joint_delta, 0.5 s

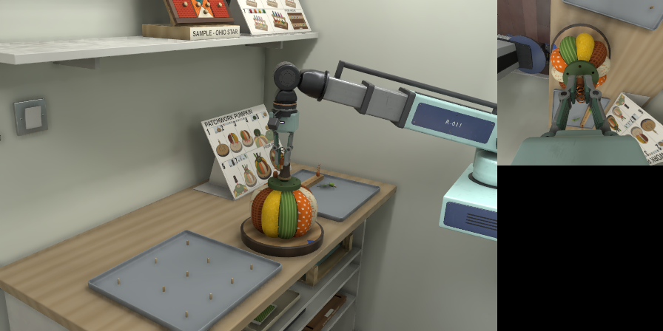R joints -35 104 87 87 0 -104 -70, 554 353 257, 0 0 -100, 96 27 0, 13. Torso joints 666. Base. Camera -81 1462 661, 53 -79 -32, -82 -56 2

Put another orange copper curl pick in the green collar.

R500464496496501538493487 B500500500
